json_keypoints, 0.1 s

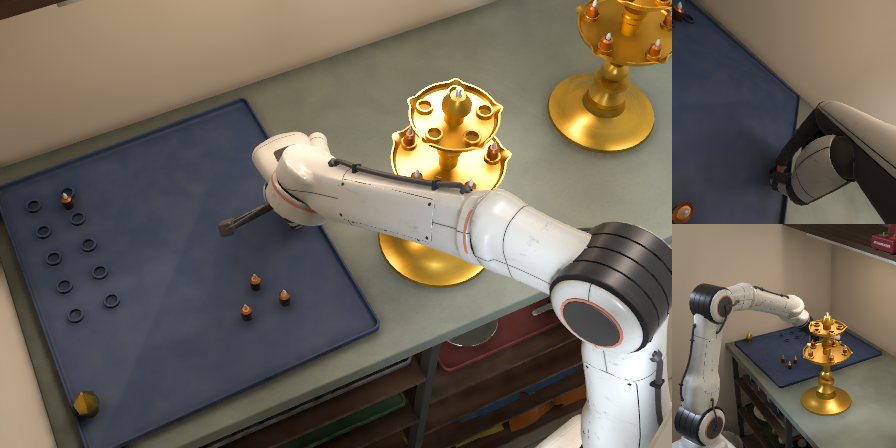R 667 70 31, 1 -14 -99, 95 -30 5, 2, tips 21 46 177, 23 78 179, 9 62 95, -14 58 85, -30 58 77. Base. Camera -40 506 1182, 46 -34 -82, -60 -80 -1
{"arm": {"points": [665.7, 87.7, 149.7, 656.1, 73.8, 30.3, 677.4, 67.0, 31.5], "thumb": [20.9, 46.4, 176.7], "index": [22.9, 78.0, 178.5], "middle": [9.1, 62.2, 95.5], "ring": [-13.7, 57.8, 85.0], "little": [-30.2, 57.6, 76.9]}, "base": [0.0, 0.0, 0.000]}

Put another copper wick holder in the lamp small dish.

{"arm": {"points": [665.8, 87.6, 150.6, 657.3, 73.3, 31.3, 676.4, 67.2, 32.4], "thumb": [22.2, 59.3, 173.5], "index": [24.7, 66.0, 174.0], "middle": [9.1, 62.2, 92.0], "ring": [-14.2, 58.6, 81.5], "little": [-30.1, 58.4, 74.2]}, "base": [-0.1, 0.1, 0.000]}
